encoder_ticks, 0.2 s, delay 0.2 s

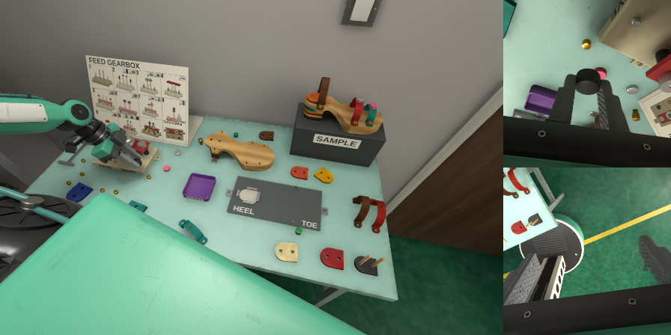R joints 147 61 -120 97 -62 108 -146, 495 -413 522, 0 0 -100, 0 -100 0, 110. L joints 45 104 -80 105 122 -45 104, 370 583 91, 22 -36 -91, 84 54 0, 25. Torso joints 676. Base. Head 27 52. Camera 120 35 660, 55 28 -79, 46 -89 0
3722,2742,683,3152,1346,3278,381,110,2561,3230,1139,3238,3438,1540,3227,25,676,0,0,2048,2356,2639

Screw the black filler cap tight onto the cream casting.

3722,2742,683,3153,1345,3279,381,110,2555,3206,1113,3131,3500,1564,3212,0,676,0,0,2048,2355,2639
